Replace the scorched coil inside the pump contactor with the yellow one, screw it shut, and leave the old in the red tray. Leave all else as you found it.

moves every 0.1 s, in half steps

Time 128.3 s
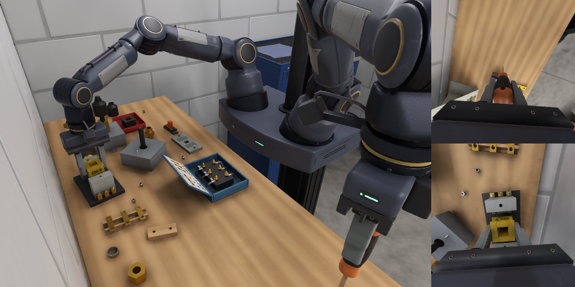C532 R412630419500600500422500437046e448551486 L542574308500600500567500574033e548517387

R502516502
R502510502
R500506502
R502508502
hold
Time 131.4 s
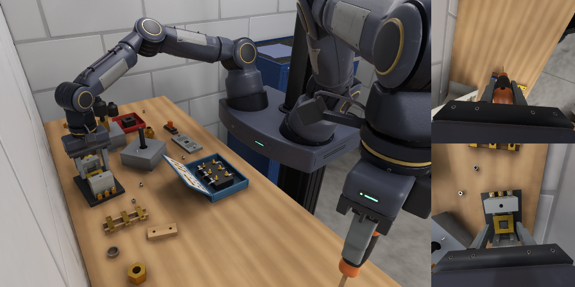C532 R412630419500600500422500437058e448551487 L542574308500600500567500574033e548517387

R510398521
R521414540500500500486
R531438565e503440570
R540464583
R545484594
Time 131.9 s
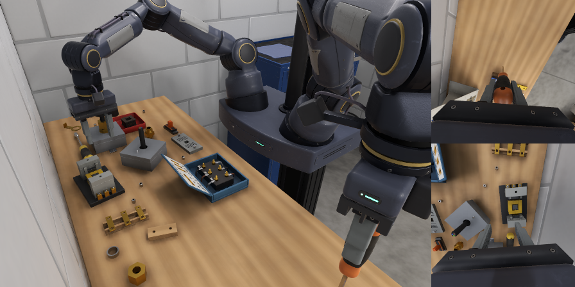C532 R418610432499600499422499437044e450533502 L542574308500600500567500574033e548517387

R549496596
R550500602e521452588
R551500598e526458582
R551500598e536458577
R549500598e545458572
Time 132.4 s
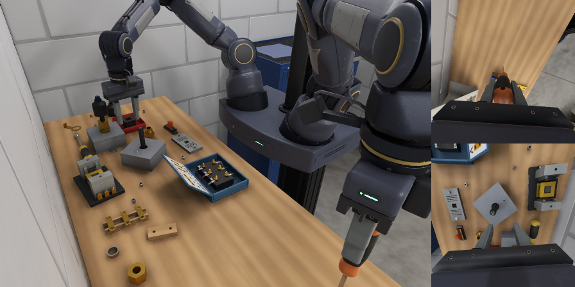C532 R432609458499600499422499437044e458519526 L542574308500600500567500574033e548517387

R549498598e551458566
R551498600e559458565
R549500596
R551500598
R549506596
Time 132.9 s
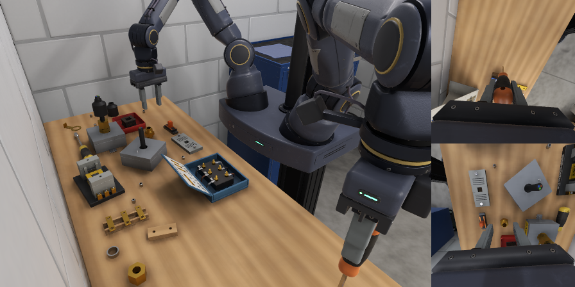C532 R446609485499600499422499437044e477506542 L542574308500600500567500574033e548517387

R547518592
R538542577
R529566560
R517568535
R509556517e455526507
